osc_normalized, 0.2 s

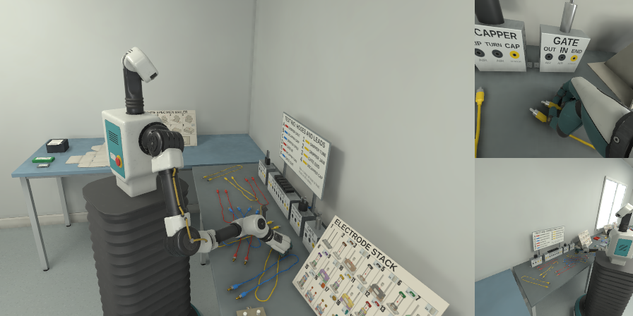R 403 -428 -4, 36 23 -90, 55 -84 0, 0, tips 18 35 106, 19 55 108, 6 44 67, -10 40 60, -21 40 54. Base. Camera -494 -1080 846, 64 68 -37, 74 -67 4

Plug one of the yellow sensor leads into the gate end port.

[0.000, 0.000, 0.000, 0.000, 0.000, 0.000, 1.00, 0.000, 0.000, 0.000, 0.000, 0.000, 0.000, 0.000, 0.000, -0.011, 0.000, 0.006, -0.009, 0.000, 0.000, 0.000, 0.000, 0.000, 0.000]
